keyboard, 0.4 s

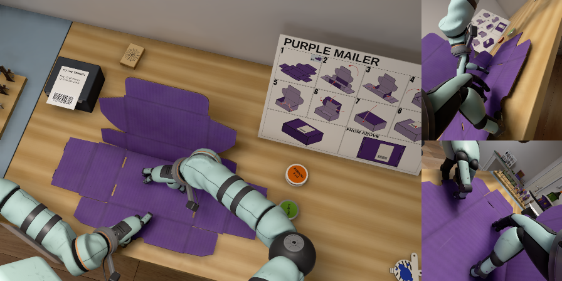R -131 1334 450, -3 100 2, -96 -3 29, 81, tips 12 -10 102, 18 89 104, 2 89 105. L -188 1333 332, 14 98 16, -67 21 -72, 30, tips 11 -10 91, 13 -69 92, 5 -36 62. Base. Camera 1346, -1 92 39, 100 1 0

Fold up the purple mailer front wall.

R> x9 thumb 2 0 0 middle 2 1 0 L> d2 r26 w7 i8 l7 x15
